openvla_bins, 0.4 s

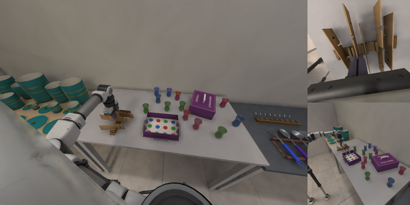R -274 102 721, 0 75 66, 13 -65 75, 2. Base. Camera 628, 0 -76 -65

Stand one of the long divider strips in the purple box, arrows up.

181 105 106 127 127 129 1 128 128 128
